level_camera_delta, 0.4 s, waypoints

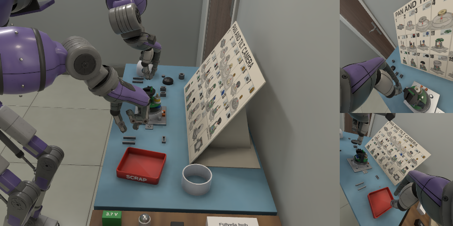R -67 482 667, 0 100 0, 91 0 42, 5, tips 15 32 124, 16 61 125, 7 44 74, -10 40 66. L -32 496 968, 0 100 0, -50 0 -87, 4, tips 15 -33 124, 16 -59 125, 7 -45 62, -10 -43 56. Base. Camera 633, 3 55 83, 100 -6 0

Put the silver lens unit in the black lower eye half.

R500500500500500500499t500500500i500500500m500500499r500500500 L498501482500466500496t501492498i501507498m500500500r500500500
